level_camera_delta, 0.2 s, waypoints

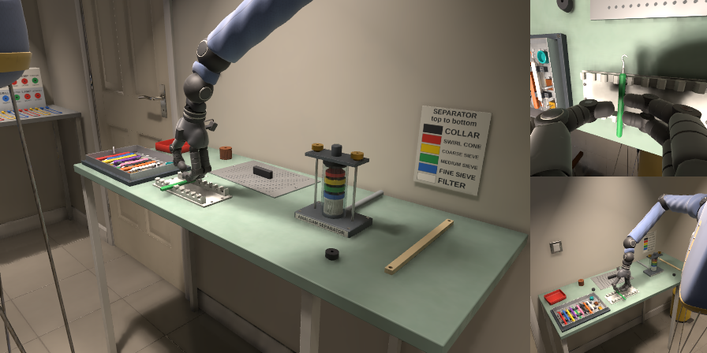R -230 367 1119, -22 95 22, 68 31 -67, 11, tips 0 -18 158, 15 16 160, -15 16 160. Base. Camera 1267, 0 32 95, 100 0 0

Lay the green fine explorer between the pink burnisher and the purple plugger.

R498509499500500500499t500500500i500500500m500500500 B500500500
